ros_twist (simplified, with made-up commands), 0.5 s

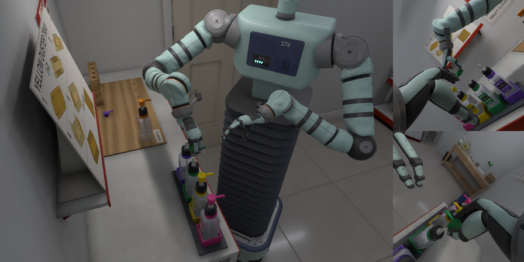R 466 -108 245, 0 0 -100, 58 81 0, 15, tips 13 23 105, 17 52 105, 4 50 105. L 335 -23 227, 46 -28 -84, -68 49 -54, 81, tips 13 10 103, 18 -85 105, 4 -89 105. Base. Camera 1042 192 879, -68 -34 -65, -46 89 1

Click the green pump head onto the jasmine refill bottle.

right_twist: {linear: {x: 0.000, y: 0.004, z: -0.057}, angular: {x: -0.01, y: -0.05, z: 0.07}}
right_gripper: {position: 0.001}
right_thumb: {thumb_x: 0.000, thumb_y: 0.000, thumb_z: 0.000}
right_index: {index_x: 0.000, index_y: 0.000, index_z: 0.000}
right_middle: {middle_x: 0.000, middle_y: 0.000, middle_z: 0.000}
left_twist: {linear: {x: 0.122, y: -0.091, z: -0.019}, angular: {x: 0.00, y: -0.01, z: 0.05}}
left_gripper: {position: 0.081}
left_thumb: {thumb_x: 0.000, thumb_y: 0.000, thumb_z: 0.000}
left_index: {index_x: 0.000, index_y: 0.000, index_z: 0.000}
left_middle: {middle_x: 0.000, middle_y: 0.000, middle_z: 0.000}
cmd_vel: {linear: {x: 0.000, y: 0.000}, angular: {z: 0.000}}
